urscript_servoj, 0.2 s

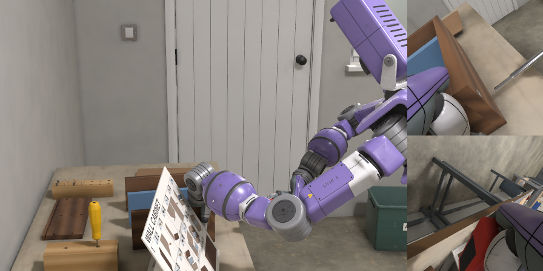R joints 89 47 -97 121 32 -13 -75, 435 41 82, 78 57 -24, -62 68 -40, 34, tips 1 21 122, 24 66 124, 6 74 126, -14 66 122. L joints 74 30 -36 74 65 -74 -35, 596 162 37, -7 5 -100, -56 82 8, 21, tips 13 -24 123, 22 -60 125, 4 -60 125, -13 -59 122. Torso joints 390. Base. Camera -39 1519 791, 40 -87 -29, -91 -42 -1
servoj([1.5464, 0.8207, -1.7008, 2.1094, 0.5613, -0.2282, -1.3177]) # right
rq_move(166) # right
set_thumb([0.001, 0.021, 0.122]) # right
set_index([0.024, 0.066, 0.124]) # right
set_middle([0.006, 0.074, 0.126]) # right
set_ring([-0.014, 0.066, 0.122]) # right
servoj([1.2969, 0.5161, -0.6363, 1.2870, 1.1309, -1.2895, -0.6098]) # left
rq_move(199) # left
set_thumb([0.013, -0.024, 0.123]) # left
set_index([0.022, -0.060, 0.125]) # left
set_middle([0.004, -0.060, 0.125]) # left
set_ring([-0.013, -0.059, 0.122]) # left
set_torso([0.390])
set_base([0.000, 0.000, 0.0000])

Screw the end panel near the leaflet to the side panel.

servoj([1.5462, 0.8211, -1.7007, 2.1104, 0.5615, -0.2288, -1.3174]) # right
rq_move(206) # right
set_thumb([0.012, 0.070, 0.100]) # right
set_index([0.020, 0.040, 0.113]) # right
set_middle([0.004, 0.055, 0.120]) # right
set_ring([-0.012, 0.059, 0.119]) # right
servoj([1.2911, 0.5181, -0.6371, 1.2905, 1.1314, -1.2865, -0.6150]) # left
rq_move(143) # left
set_thumb([0.015, -0.015, 0.124]) # left
set_index([0.021, -0.075, 0.125]) # left
set_middle([0.004, -0.071, 0.125]) # left
set_ring([-0.013, -0.070, 0.122]) # left
set_base([0.000, 0.000, 0.0001])
